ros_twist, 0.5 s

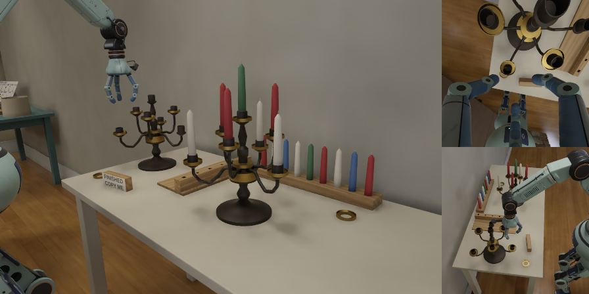R 515 121 1021, 0 -1 -100, -26 -97 1, 65, tips 0 -40 147, 35 20 147, -35 20 147. Base. Camera -106 -1095 1172, 66 70 -26, 72 -69 -3

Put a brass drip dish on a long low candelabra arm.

twist: {linear: {x: 0.000, y: 0.000, z: 0.000}, angular: {x: 0.00, y: 0.00, z: 0.00}}
gripper: {position: 0.065}
thumb: {thumb_x: 0.000, thumb_y: 0.000, thumb_z: 0.000}
index: {index_x: 0.000, index_y: 0.000, index_z: 0.000}
middle: {middle_x: 0.000, middle_y: 0.000, middle_z: 0.000}
cmd_vel: {linear: {x: 0.043, y: -0.103}, angular: {z: 0.000}}
